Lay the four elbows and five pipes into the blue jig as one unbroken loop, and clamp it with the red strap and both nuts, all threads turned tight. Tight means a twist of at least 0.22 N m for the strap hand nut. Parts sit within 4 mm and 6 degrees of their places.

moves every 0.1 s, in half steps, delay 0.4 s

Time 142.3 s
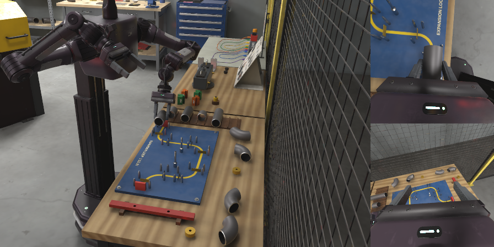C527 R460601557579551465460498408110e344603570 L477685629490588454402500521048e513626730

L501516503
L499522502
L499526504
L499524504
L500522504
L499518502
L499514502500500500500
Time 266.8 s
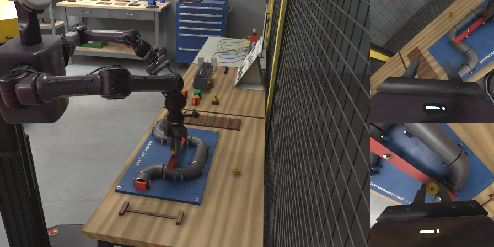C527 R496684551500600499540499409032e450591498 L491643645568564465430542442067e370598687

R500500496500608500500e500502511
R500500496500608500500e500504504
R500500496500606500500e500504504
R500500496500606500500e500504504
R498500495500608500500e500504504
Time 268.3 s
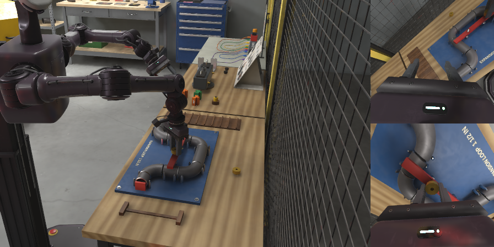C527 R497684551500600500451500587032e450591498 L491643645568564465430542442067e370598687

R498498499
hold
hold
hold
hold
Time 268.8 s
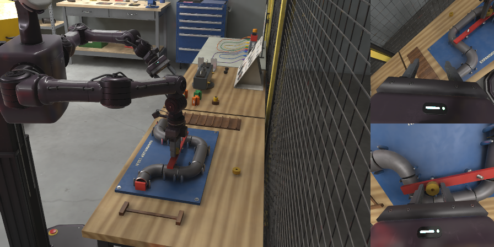C527 R497684551500600500537500593042e450597496 L491644645568564465430542442067e370598687

R499498497500456500500
R497498497500412500500e499480513
R496498499500398500500e498462516
R496498499500396500500
R499498497500396500500e496468516
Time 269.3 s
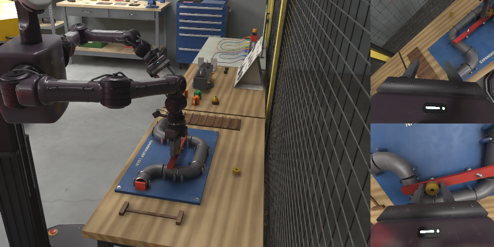C527 R497684551500600500532500595042e450597496 L491644645568564465430542442067e370598687

R499498497502396501500
R497498497500396500500
R497498497500396500500
R497498497500396500500
R496498499500396500500
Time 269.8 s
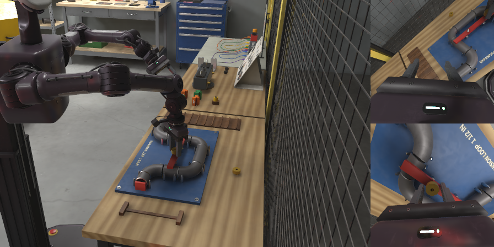C527 R497684551500600500440500580042e449589499 L491643645568564465430542442067e370598687

R496498499500396500500e498492512
R499498497501398498500e500500506
R500500496500396500500e500502506
R499498497500396500500e500504506
R498498499500396500500e500506504
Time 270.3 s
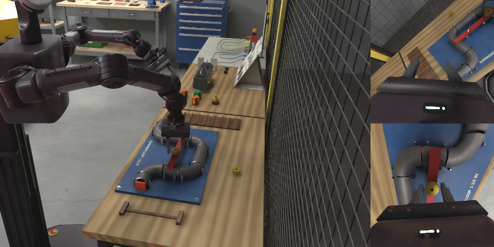C527 R496684551499600500400499493042e448582502 L491643645568564465430542442067e370598687

R497498497500396500500e501506503
R497498497500396500500e500502504
R497498497500396500500e500500506
R499498497500396500500e500506504
R498498499500396500500
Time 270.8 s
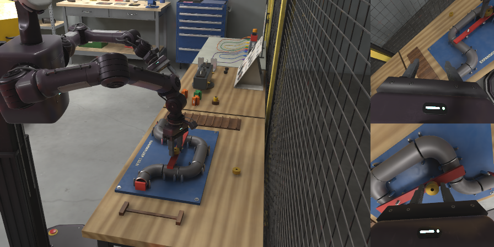C527 R497684551500600499460499408042e448582502 L491643645568564465430542442067e370598687

R499498497500396500500e500500506
R498498499502396501500e502506501
R496500499502396501500e501504503
R497498497500396500500e500504504
R497498497500396500500e500504504
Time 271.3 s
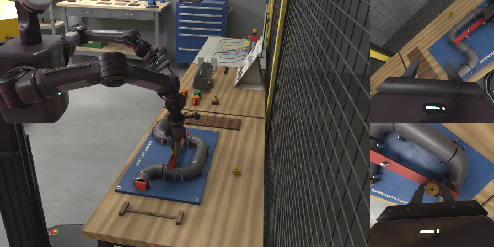C527 R497684551500600499555499417042e448581503 L491643645568564465430542442067e370598687

R499498497500396500460e500504504
R499498497500396500460e500504504
R496498499500404500460
R496500499500440500461
R499498497500478500500
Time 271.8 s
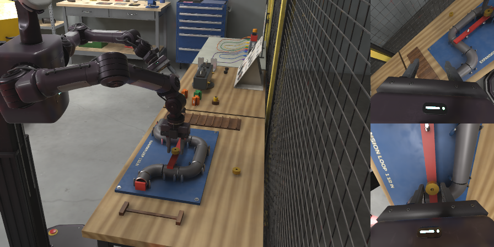C527 R497684551500600500600500490042e448581502 L491644645568564465430542442067e370598687

Re502510501
hold
hold
hold
R499500497500544500500
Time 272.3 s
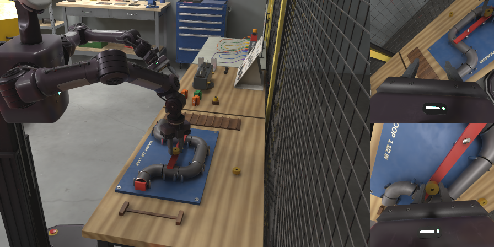C527 R497684551500600500589500546033e448580503 L491643645568564465430542442067e370598687

R499500497500588500500
R499500497501602498500
R499500497501602498500
R499500497500602500500
R499500497500602500500
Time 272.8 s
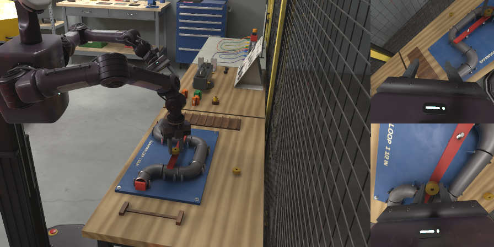C527 R497684551500600500597500524033e448582502 L491643645568564465430542442067e370598687

R499500497501602498500
R499500497501604498500e501512503
R499500497500604500500
R499500497500602500500e501506509
R499500497500602500500e500500511
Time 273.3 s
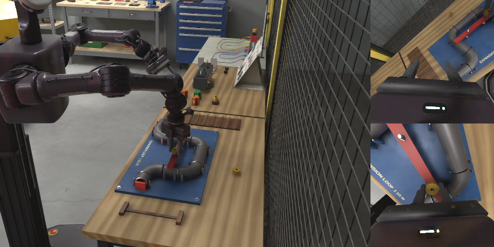C527 R497684551500600499575500434033e450589499 L491643645568564465430542442067e370598687

R499500497500602500500e500502511
R499500497500602500500e500504504
R497500497500602500500e500504504
R497500497500602500500e500502511
R497500497500602500500e500504511
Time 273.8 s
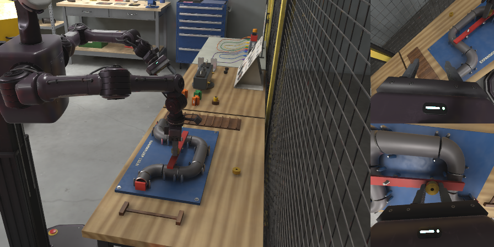C527 R497684551499600500477500403033e450591498 L491644645568564465430542442067e370598687

R497500497500602500500e500500506
R497500497500602500500e500500506
R497500497500602500500e500504511
R497500497500602500500e500502511
R497500497500602500500
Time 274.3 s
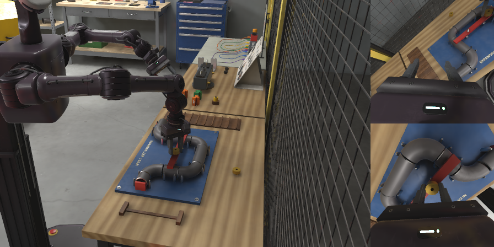C527 R497684551500600500410500455033e450591498 L491644645568564465430542442067e370598687

R497500497500604500500e501508509
R497500497500604500500e500500511
R497500497500602500500e500502504
R497500497500602500500e500504504
R497500497500602500510e500506504
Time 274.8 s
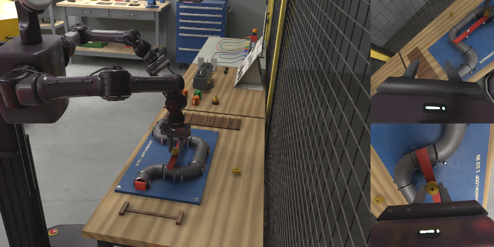C527 R497684551500600500413500549033e450592498 L491643645568564465430542442067e370598687

R497500497500602500509
R497500497502596501500
R497500497502560501500
R499500497500520500500
R498498499
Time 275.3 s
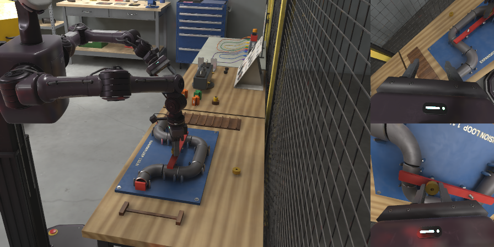C527 R497684551500600500491500600033e450592497 L491644645568564465430542442067e370598687

R496498499500500500500
R496498499
hold
hold
R496498499500456500500
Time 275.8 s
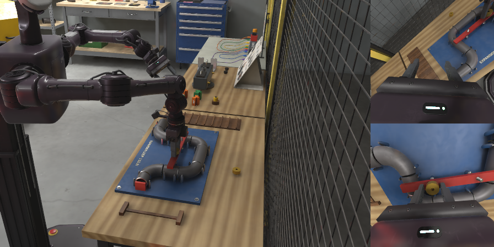C527 R497684551500600500527500596042e450595497 L491643645568564465430542442067e370598687

R496498499500412500500e499480513
R498498499500396500500
R499498497500394500500
R497498497500394500500e497474514
R497498497502396501500
R497498497500396500500
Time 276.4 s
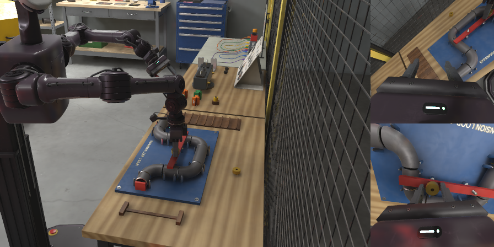C527 R497684551500600500485500599042e450593497 L491643645568564465430542442067e370598687

R499498497501396498500e495472519
R498498499501396498500
R497498497500396500500e497488514
R497498497500396500500e500502511
R499500497500396500500e501506509
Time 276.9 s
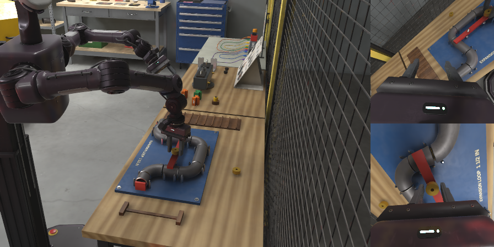C527 R497684551499600500409499541042e449586500 L491644645568564465430542442067e370598687

R499500497500394500500e500502511
R497498497500394500500e500502506
R497498497500396500500e500504504
R497498497500396500500e500502506
R499498497500396500500e500504504
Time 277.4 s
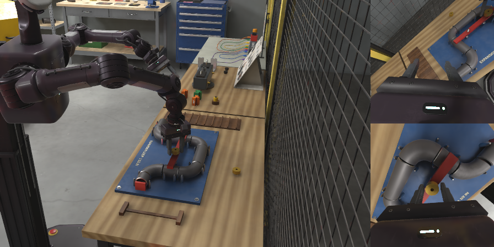C527 R497684551499600500416499446042e448582502 L491643645568564465430542442067e370598687

R499498497500396500500e501506503
R499498497500396500500e501506503
R497500497500394500500
R496500499502394501500e500500506
R498498499502396501500e501506503
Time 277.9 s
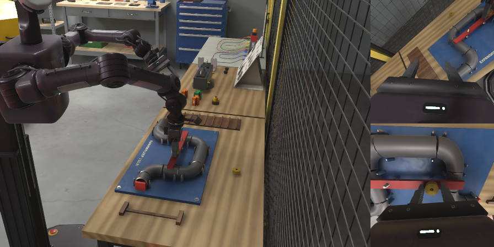C527 R497684551500600499510499400042e448582502 L491643645568564465430542442067e370598687

R499498497500396500500e502510501
R499498497501396498500
R497500497500396500500e499498504
R497498497500394500460e501506503
R496498499500394500460e502510501
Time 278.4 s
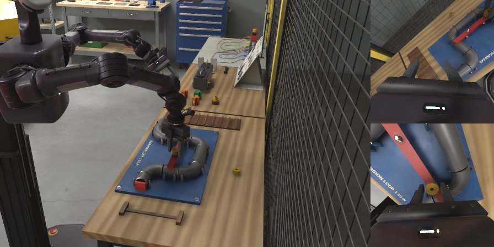C527 R497684551500600499584500446042e448582502 L491644645568564465430542442067e370598687

R499498497500402500460
R497500497500440500500
R496498499500480500467
hold
hold
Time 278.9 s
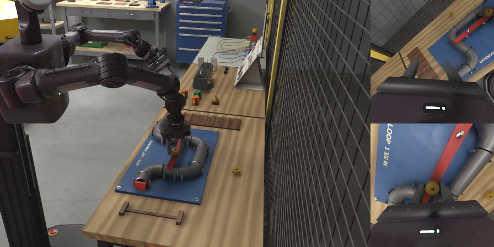C527 R497684551501600500591499541040e448581501 L491644645568564465430542442067e370598687

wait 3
R496498499500544500500
R496498499500588500500
R496498499500606500500
R496498499500606500500
R497498497500606500500
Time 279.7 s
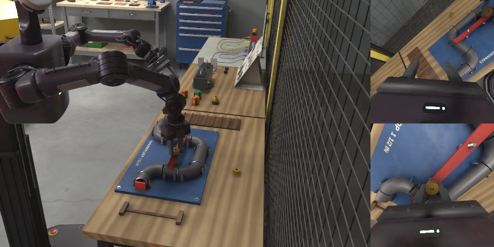C527 R497684551501600500583499556032e448580502 L491644645568564465430542442067e370598687

R499498497500606500500
R499498497500604500500
R499498497500604500500e502520505
R501498498500606500500e502514507
R501498496500604500500e500504504
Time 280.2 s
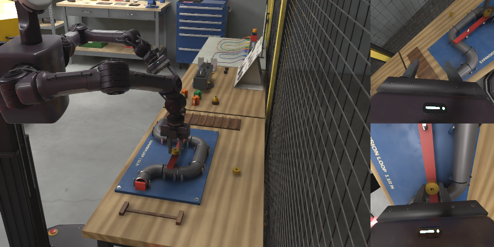C527 R496685551500600499591499458032e449589498 L491643645568564465430542442067e370598687

R501498496500604500500e500496506
R501498496500606500500e500502504
R502498494500606500500e500498506
R500498494500604500500
R500498494500604500500e500504504
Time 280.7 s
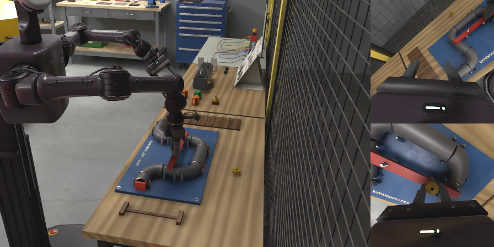C527 R496685551500600499525499403032e450592498 L491644645568564465430542442067e370598687

R501498492498606499500e500496506
R501498492498606499500e500502504
R499498491500606500500e500500506
R499498491500604500500e500498506
R499498491498604499500e500502504
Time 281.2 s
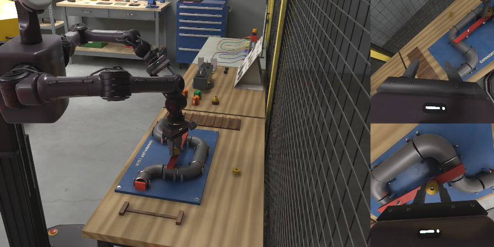C527 R496685551499600500432499426032e450592498 L491643645568564465430542442067e370598688

R497498490500606500500e500502504
R497498490500606500500e500506504
R497498490499604502500e500504504
R495498492499604502500e500504504
R495498492499606502500e500502504
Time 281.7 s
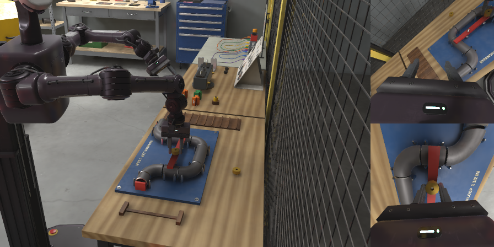C527 R497685552500600501401499517032e450592498 L491643645568564465430542442067e370598688

R495498492499606502510e501508503
R494498493499604502500e502518501
R494498493499598502500e504524501
R495498496502560501500
R497500497502520501500
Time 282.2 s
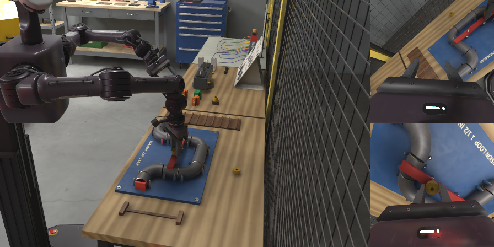C527 R497685551500600501461499592032e450592497 L491644645568564465430542442067e370598687

hold
hold
R498498499
hold
hold
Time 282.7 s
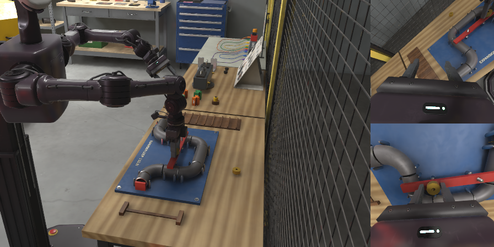C527 R497685550500600501526499596042e450596496 L491643645568564465430542442067e370598687

R497498497500456500500
R497498497500412500500
R498498499500396500500e499476515
R496500499500396500500
R496498499501396498500
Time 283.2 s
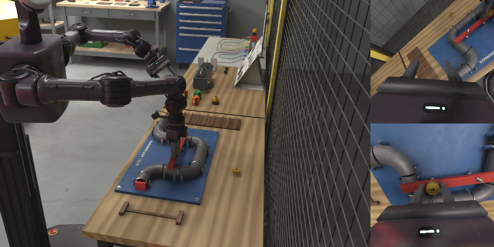C527 R497685551500600501526499597042e450596496 L491644645568564465430542442067e370598687

R498498499501394498500
R499498497500394500500e496472522
R497498497500396500500
R497498497500396500500
R497498497500396500500
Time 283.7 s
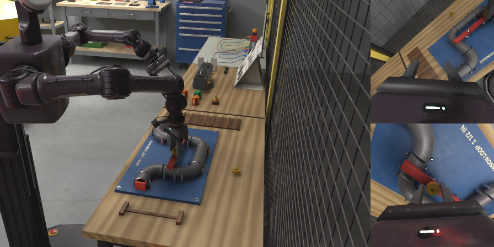C527 R497685551500600501439499579042e450590498 L491643645568564465430542442067e370598687

R498498499500396500500e498492512
R499498497501396498500e501502509
R497500497500396500500e500504504
R497500497500394500500e500502506
R498498499500394500500e500504506
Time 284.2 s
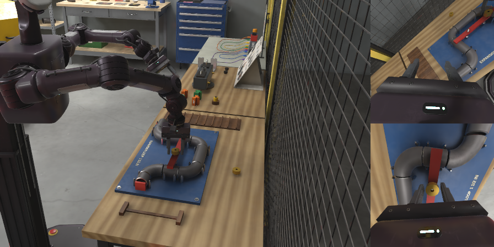C527 R497685551499600500402499481042e448582502 L491643645568564465430542442067e370598687

R499498497500396500500e500504506
R497498497500396500500e500504504
R497498497500396500500e501504503
R499500497500396500500e500504504
R498500499502394501500e500500506
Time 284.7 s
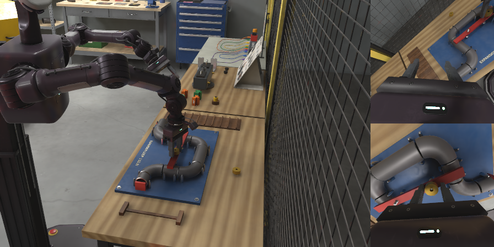C527 R497685551499600499454499411042e448582502 L491644645568564465430542442067e370598687

R498498499502394501500e500504504
R499498497501396498500e501504503
R497500497501396498500e500502504
R497498497500396500500e500500506
R496498499500394500500e500504504
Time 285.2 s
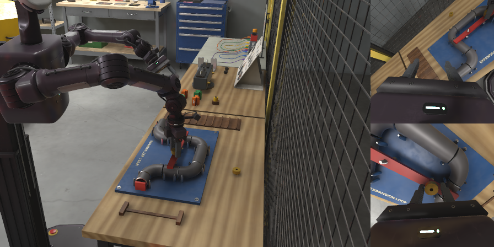C527 R497685551500600499549500413042e448582502 L491644645568564465430542442067e370598687

R498498499500394500460e500504504
R497498497500396500460e502506507
R499498497500404500460
R499498497500440500463
R496498499500478500500
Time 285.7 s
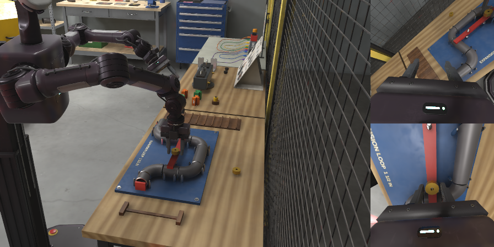C527 R497685551501600500600499494042e448582501 L491644645568564465430542442067e370598687

hold
hold
hold
hold
R494498498500544500500
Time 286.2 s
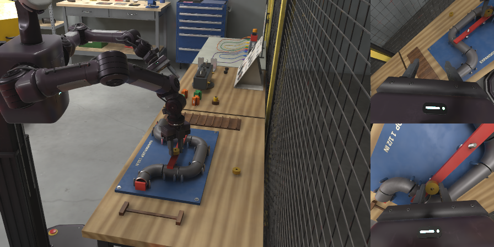C527 R497685551501600500582499557033e448580502 L491644645568564465430542442067e370598687

R496498499500588500500
R496498499500606500500
R496498499500606500500
R496498499502606501500
R499500497502606501500
R499500497500606500500
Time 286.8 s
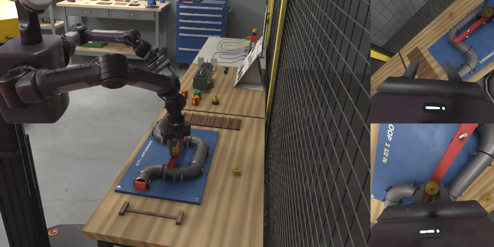C527 R497685551501600500596499529033e448583501 L491644645568564465430542442067e370598687

R499500497500606500500e502522505
R501500498500604500500e501510503
R501500496500604500500e500502504
R501500496500606500500
R501500496500606500500e500504504
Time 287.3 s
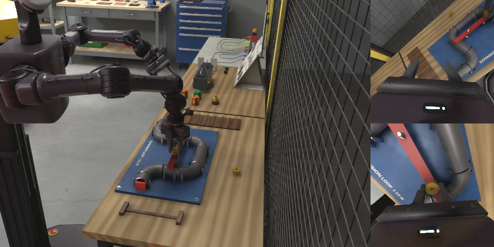C527 R496685551500600499576499435033e450590498 L491643645568564465430542442067e370598687

R502500494500606500500e500496506
R500500494498604499500e500496506
R500500494498606499500e500502504
R501500492498606499500e500502504
R501500492498606499500e500502504
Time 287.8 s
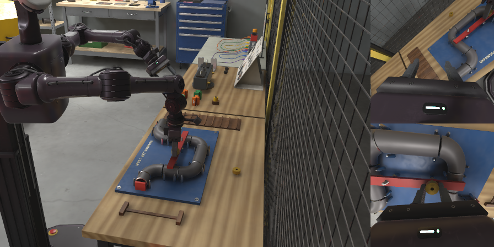C527 R496685551499600500476500403033e450592498 L491644645568564465430542442067e370598687

R499500491498606499500e500504504
R499500491498606499500e500504504
R499500491500604500500e500500506
R497500490500604500500e500498506
R497500490499606502500e500504504
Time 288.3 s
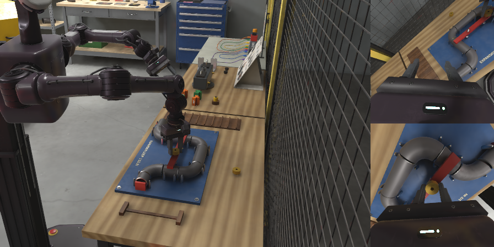C527 R496685552499600500409500458033e450592498 L491644645568564465430542442067e370598688

R497500490499606502500e501508509
R495500492499604502500e500506504
R495500492499604502500e500502504
R495500492499606502510e501510503
R494500493499606502509e504522501
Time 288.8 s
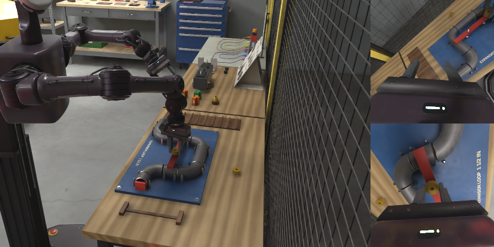C527 R497685551500600501416500554033e450592497 L491644645568564465430542442067e370598688

R494500493501598503500e502522501
R494500493501560503500e501518503
R493500495500522500500e501510503
hold
R499498497
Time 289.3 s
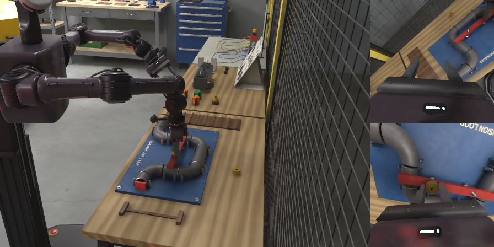C527 R497685551501600500500500600033e450594497 L491644645568564465430542442067e370598687

hold
hold
hold
R496498499500454500500
R496498499500410500500
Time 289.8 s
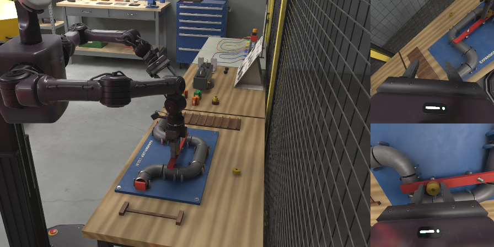C527 R497685550501600500527500596042e450596496 L491643645568564465430542442067e370598687

R498498499500396500500
R497500497500396500500e498474516
R498498499500396500500
R499498497500396500500
R497498497500396500500
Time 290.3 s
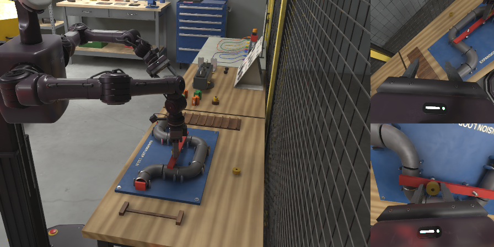C527 R497685551500600500484500599042e450594496 L491643645568564465430542442067e370598687

R497498497500396500500e497476520
R498498499500394500500
R496498499500394500500
R497500497500396500500e498494510
R499498497500396500500e500502506
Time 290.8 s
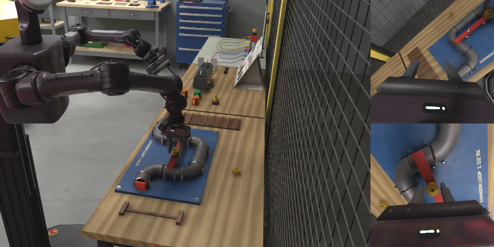C527 R497685551499600500408499540042e449587499 L491643645568564465430542442067e370598687

R499498497500396500500e500506504
R499498497500396500500e500506504
R497500497502396501500
R496498499502396501500e500500506
R497498497501396498500e501506503
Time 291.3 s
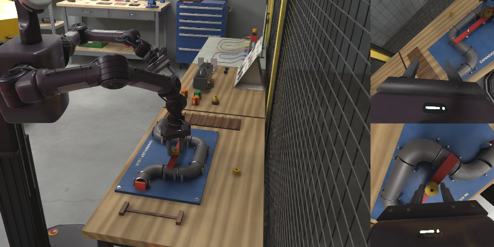C527 R497685551499600499417499445042e449583502 L491644645568564465430542442067e370598687

R499500497501394498500e501506503
R499498497500394500500e500504504
R496498499500396500500e500500506
R496500499500396500500e500504504
R499498497500394500500e500506504
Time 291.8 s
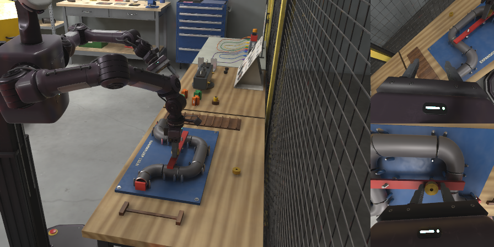C527 R497685551500600499501499400042e448582502 L491644645568564465430542442067e370598687

R499498497500396500500e500504504
R499498497500396500500e500502504
R496498499500394500500e500504504
R496500499500396500460e500502506
R499498497500396500460e500502504
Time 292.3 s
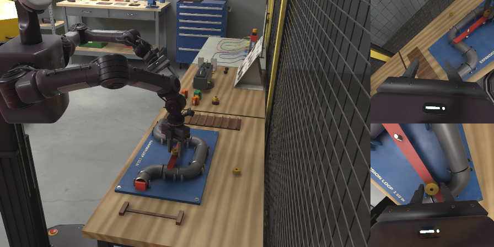C527 R497685551500600499585499447042e448582502 L491644645568564465430542442067e370598687

R499498497500402500460
R497500497500440500500
R496498499500480500500
R497498497500496500466
hold
